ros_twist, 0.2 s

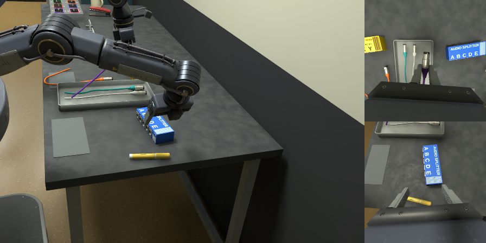R 601 -359 120, -2 56 -83, 100 5 0, 86. L 605 -29 184, 20 -4 -98, -18 -98 0, 18. Camera 247 -1177 644, 40 76 -51, 91 -41 10

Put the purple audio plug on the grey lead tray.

right_twist: {linear: {x: -0.088, y: -0.059, z: 0.119}, angular: {x: 0.00, y: -0.01, z: 0.02}}
right_gripper: {position: 0.086}
left_twist: {linear: {x: 0.091, y: 0.016, z: -0.214}, angular: {x: 0.00, y: 0.00, z: 0.00}}
left_gripper: {position: 0.000}
